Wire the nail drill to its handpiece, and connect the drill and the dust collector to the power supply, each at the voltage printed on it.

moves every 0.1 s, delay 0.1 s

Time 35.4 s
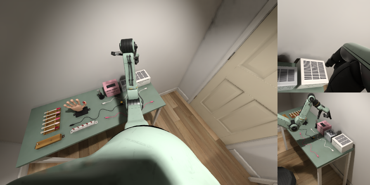C554 R497618402500600500524500597080t520487647i520620650m508552589r487548580e498629321 E513554

hold
hold
hold
hold
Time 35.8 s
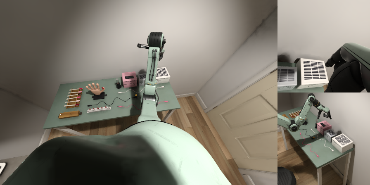C556 R532617400500600500543500590080t520487647i520620650m508552589r487548580e516629320 E525556

hold
hold
R503508501501502501500t500501500i500501500
R507518502502505501500t500504501i500497500
R511526503502508502500t500507501i500494500
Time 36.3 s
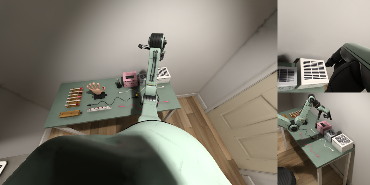C556 R533619400499600501546499589079t520488648i520620650m508552589r487548580e517629319 E525556

R514531504503511502500t500509501i500491500
R516537505504514502500t500510500i500491499
R518540506505515503500t500510500i500490500
R519541506505516503500t500511500i500490497
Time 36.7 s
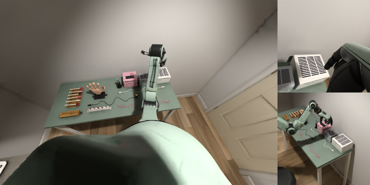C556 R540634402496600506561498579061t520500649i520608650m508552589r487548580e517637312 E525556

R518541506506516503500t500510499i500490491
R517540505506516503500t500510494i501491486
R518539505505516503500t501510486i502492484
R518539506505516503500t502510482i502492490
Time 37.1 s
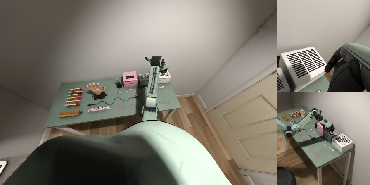C556 R548652405493599515579496562039t520514645i521593637m508552589r487548580e517643304 E525556

R518541506506517503500t502508487i502491496
R517543506506517503500t501508494i501491500
R517543506505516503500t500509498i501495500
R517543506505515503500t499500500i500498499
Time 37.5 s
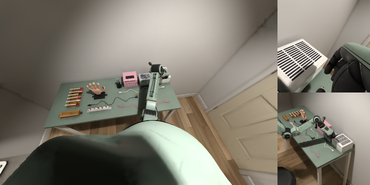C556 R556671408493597524592497540022t522526629i523582631m508552589r487548580e517646300 E525556

R516542505505514503500t500505498i501492497m500500498r500501497
R514538504504512502500t500496500i500499500m500501500r499500500
R512534504503510501500t501500500r500500501
R509530503503508501500t500503500
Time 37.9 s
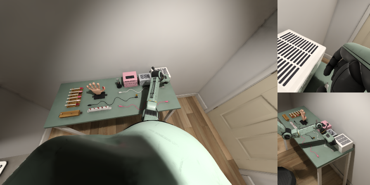C556 R562688411494595531598499521019t522527629i523578630m508552588r486548579e518647299 E525556

R507525502503506501500m500500501
R504520502t500502499i500498499
R502515501501502500500t501508498i502491497m500500497r500500497
R501508500t500501500i500501500m500499500r499500500
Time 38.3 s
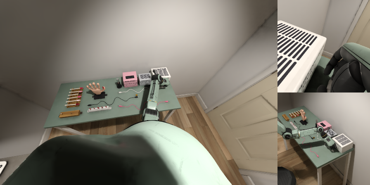C556 R565699412495594534599500514015t522532628i523578630m508553589r487548580e519646300 E525556

Rm500500501r500500501
hold
Rt500499501
R499501500
R495505498
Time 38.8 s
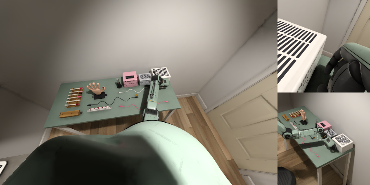C556 R565700412495594534599500513015t522533628i523580630m508553590r487548580e519646300 E525556

R492510495499500500500
R494513496
R498514499
R500512500
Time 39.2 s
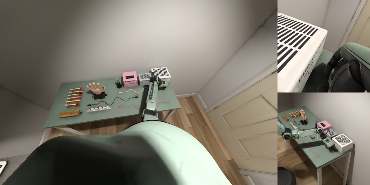C556 R563704411495594534599500513015t522533629i523580630m508553590r487548580e518647299 E525556

R501507500
R500504499
R500501497
R501500493
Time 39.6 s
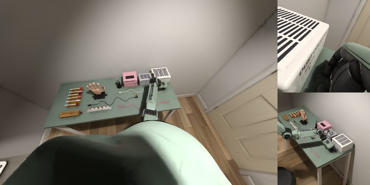C556 R563708411495594534599500513015t522533629i523580630m508553590r487548580e517646300 E525556

R502500489
R502501485
R503500485
R502500486
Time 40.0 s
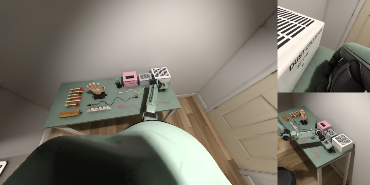C556 R563708406495594534599500513015t522533629i523580630m508553590r487548580e517649295 E525556

R501499488
R501496494
R500492500
R500486502
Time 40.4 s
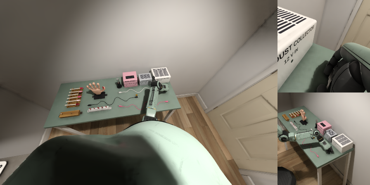C556 R564707401495594534599500513015t522533629i523580630m508553590r487548580e517652290 E525556

R499483503
R500488502
R500496500
hold
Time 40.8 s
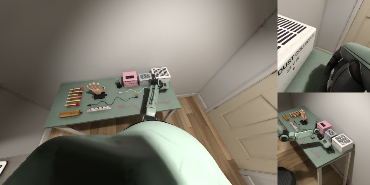C556 R564701402495594534599500513015t522533629i523580630m508553590r487548580e517652291 E525556

hold
R499494498499498499500
R498487494498496497500
R497485490496494495500
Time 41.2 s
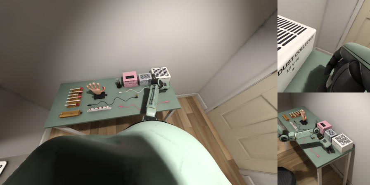C556 R564699401496594532599499515015t522533629i523580630m508553590r487548580e517652291 E525556

R496487486493492493500
R496489484492490491500
R495491482491488491500
R495492483491488491500
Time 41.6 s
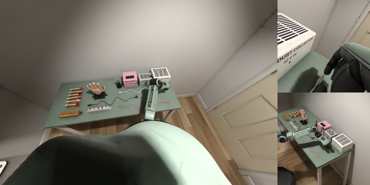C556 R562694394503597523595490529015t522533629i523580630m508553590r487548580e515654286 E525556

R496494484491488490500
R496495486490488490500
R497496488490488490500
R498496491491488490500
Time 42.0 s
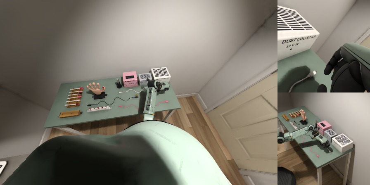C556 R561691387515598510586482548015t522533629i523580630m508553590r487548580e513657281 E525556

R499497492491488490500
R499497494490488490500
R499497496490488490500
R500498499491487490500
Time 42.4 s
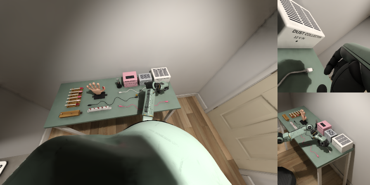C556 R561689383530595500572478566015t522533629i523580630m508553590r487548580e511658277 E525556

R502499500491487490500
R503500502491488491500
R503500504491488491500
R503500507491488490500
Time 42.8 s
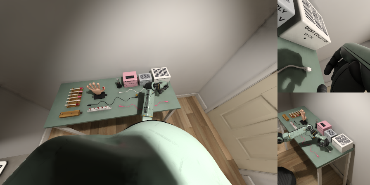C556 R562689384544589493554479582015t522533629i523580630m508553590r487548580e511659277 E525556

R504501509491488490500
R505502510491488490500
R506502512491488490500
R507503514492488490500
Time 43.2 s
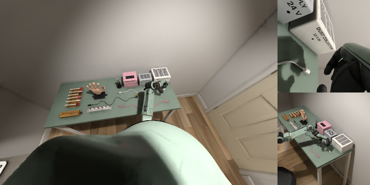C556 R565689388559580490535486593015t522533629i523580630m508553590r487548580e511658279 E525556

R507504514492488491500
R506506513492489492500
R506507513494490493500
R505509511495492494500
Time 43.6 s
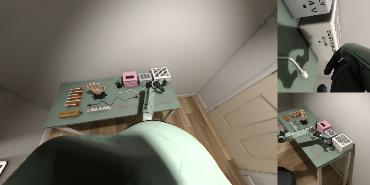C556 R568691394571570492516495598015t522533629i523580630m508553590r487548580e512656283 E525556

R504509509496494495500
R503510506497495497500
R502511504498497498500
R500508502
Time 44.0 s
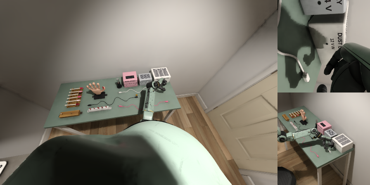C556 R571695397576565494508500600015t522533629i523580630m508553590r487548580e513655286 E525556

hold
hold
hold
R501505500500498500500
R502510500500496500500
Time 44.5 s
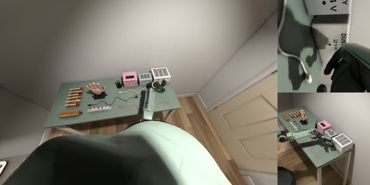C556 R570696398576564494507500600015t522533629i523580630m508553590r487548580e513655286 E525556

R502514500
R501515500501498500500
R500513500
R500512499
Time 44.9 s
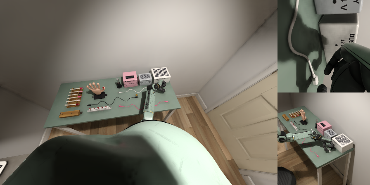C556 R571702398577564498503500600015t522533629i523580630m508553590r487548580e513655285 E525556

R500509500
R500506500
R500503500
hold
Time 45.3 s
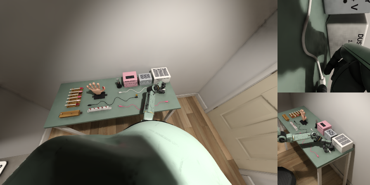C556 R571706398577564498503500600015t522533629i523580630m508553590r487548580e513655285 E525556

hold
R500501500
R500502500
R500502500
hold
